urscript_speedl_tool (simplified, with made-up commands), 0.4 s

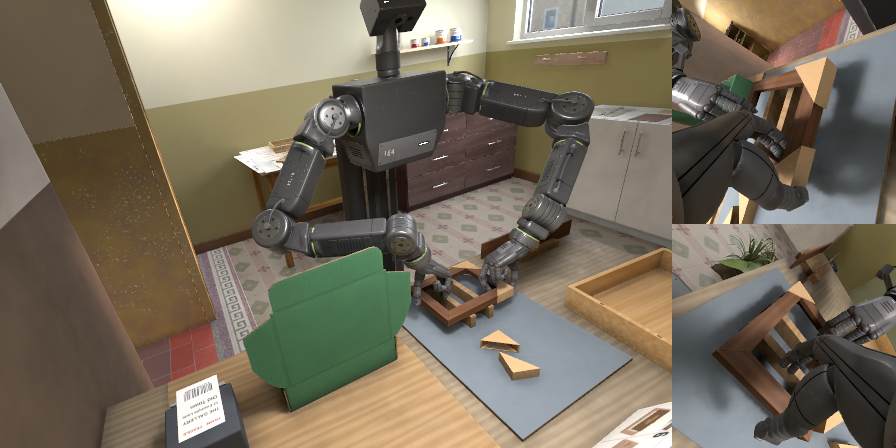R 158 553 685, -8 97 -22, 87 17 45, 64, tips 12 1 104, 20 77 105, 5 78 105, -9 34 55, -18 33 49. L 335 563 717, 0 97 -24, 99 -3 -10, 44, tips 13 -11 105, 20 -67 105, 5 -67 105, -8 -34 56, -18 -33 50. Base. Camera 1442, -6 43 90, 99 13 0

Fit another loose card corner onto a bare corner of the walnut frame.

right: speedl(in_tool([0.018, -0.069, -0.050, -0.35, 0.03, 0.39]), a=5)
right: rq_move(51)
right: set_thumb([0.000, 0.000, 0.000])
right: set_index([0.000, 0.000, 0.000])
right: set_middle([0.000, 0.000, 0.000])
right: set_ring([0.000, 0.000, 0.000])
right: set_little([-0.001, -0.003, -0.001])
left: speedl(in_tool([0.010, -0.011, -0.081, -0.12, 0.03, -0.13]), a=5)
left: rq_move(116)
left: set_thumb([0.000, 0.000, 0.000])
left: set_index([0.000, 0.000, 0.000])
left: set_middle([0.000, 0.000, 0.000])
left: set_ring([0.000, 0.000, 0.000])
left: set_little([0.000, 0.000, 0.000])
set_base([0.000, 0.000, 0.000])
